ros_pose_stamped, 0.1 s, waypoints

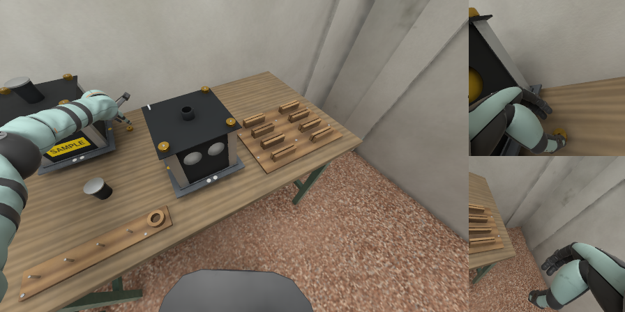R 442 -417 1123, 0 0 -100, 82 -57 0, 36, tips 12 15 104, 17 64 105, 4 64 105. L 716 495 818, 33 -15 -93, -43 -90 0, 38, tips 13 -14 105, 18 -64 105, 3 -64 105. Base. Head 2 42. Camera 175 3 1300, 60 2 -80, 3 -100 -1
right_pose: {position: {x: 0.4416, y: -0.4167, z: 1.1226}, orientation: {x: 0.886, y: 0.463, z: 0.000, w: 0.000}}
right_gripper: {position: 0.0358}
right_thumb: {thumb_x: 0.0125, thumb_y: 0.0153, thumb_z: 0.1043}
right_index: {index_x: 0.0174, index_y: 0.0637, index_z: 0.1054}
right_middle: {middle_x: 0.0038, middle_y: 0.0638, middle_z: 0.1053}
left_pose: {position: {x: 0.7157, y: 0.4950, z: 0.8177}, orientation: {x: 0.959, y: -0.217, z: 0.180, w: 0.039}}
left_gripper: {position: 0.0375}
left_thumb: {thumb_x: 0.0126, thumb_y: -0.0142, thumb_z: 0.1045}
left_index: {index_x: 0.0175, index_y: -0.0642, index_z: 0.1055}
left_middle: {middle_x: 0.0034, middle_y: -0.0645, middle_z: 0.1054}
base: {forward: 0.0000, left: 0.0000, turn_left: 0.000}
head: {pan: 0.033, tilt: 0.730}

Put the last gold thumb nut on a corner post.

right_pose: {position: {x: 0.4424, y: -0.4175, z: 1.1220}, orientation: {x: 0.886, y: 0.463, z: 0.002, w: -0.001}}
right_gripper: {position: 0.0357}
right_thumb: {thumb_x: 0.0120, thumb_y: 0.0146, thumb_z: 0.1044}
right_index: {index_x: 0.0183, index_y: 0.0634, index_z: 0.1054}
right_middle: {middle_x: 0.0028, middle_y: 0.0636, middle_z: 0.1053}
left_pose: {position: {x: 0.7160, y: 0.4951, z: 0.8048}, orientation: {x: 0.958, y: -0.211, z: 0.188, w: 0.042}}
left_gripper: {position: 0.0368}
left_thumb: {thumb_x: 0.0125, thumb_y: -0.0144, thumb_z: 0.1045}
left_index: {index_x: 0.0182, index_y: -0.0647, index_z: 0.1054}
left_middle: {middle_x: 0.0028, middle_y: -0.0645, middle_z: 0.1058}
base: {forward: -0.0001, left: -0.0002, turn_left: 0.000}
head: {pan: 0.035, tilt: 0.729}
